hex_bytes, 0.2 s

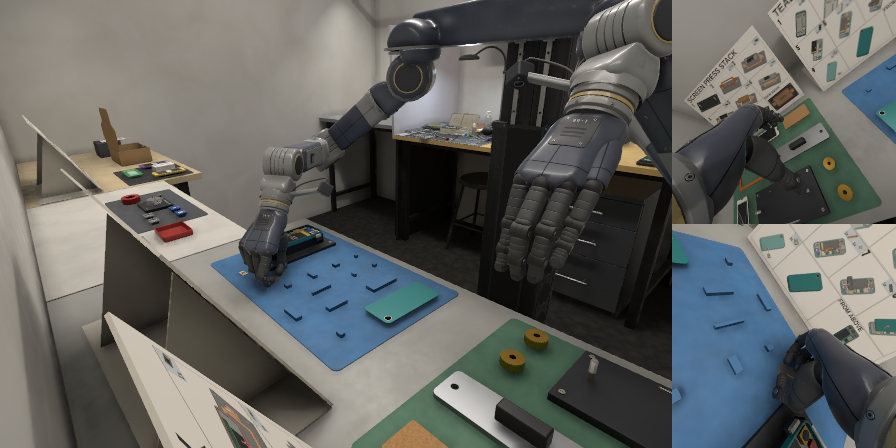R -142 391 672, 0 100 0, -34 0 -94, 7, tips 17 31 106, 18 62 108, 6 44 66, -10 41 60, -21 40 54. L 208 194 387, 0 100 0, 77 0 63, 96, tips 15 12 123, 21 -106 124, 4 -106 125, -13 -107 122, -28 -104 102. Base. Camera 386, -2 38 93, 100 5 0

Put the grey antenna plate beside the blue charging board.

7FB8017A4800800800F8280080080080080080080080080E800800800800800800800800800800800800000800800800800800800800800800800800800800800800800800800
